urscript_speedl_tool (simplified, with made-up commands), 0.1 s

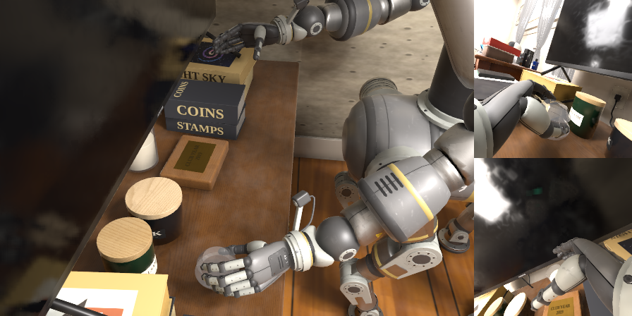R -2 393 885, -48 25 -84, -88 -10 47, 81, tips 13 -10 103, 18 89 104, 3 90 105, -11 90 102, -24 88 86. L -32 562 448, -90 35 27, 39 34 85, 50, tips 14 -11 105, 18 -71 106, 3 -76 105, -11 -68 102, -23 -69 91. Camera 643, 0 62 79, 100 0 0

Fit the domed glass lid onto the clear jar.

right: speedl(in_tool([0.000, 0.000, 0.000, 0.00, 0.00, 0.00]), a=5)
right: rq_move(0)
right: set_thumb([0.000, 0.000, 0.000])
right: set_index([0.000, 0.000, 0.000])
right: set_middle([0.000, 0.000, 0.000])
right: set_ring([0.000, 0.000, 0.000])
right: set_little([0.000, 0.000, 0.000])
left: speedl(in_tool([0.174, 0.057, 0.075, -0.62, 0.24, 0.25]), a=5)
left: rq_move(144)
left: set_thumb([0.000, 0.000, 0.000])
left: set_index([0.000, 0.000, 0.000])
left: set_middle([0.000, 0.000, 0.000])
left: set_ring([0.000, 0.000, 0.000])
left: set_little([0.000, 0.000, 0.000])
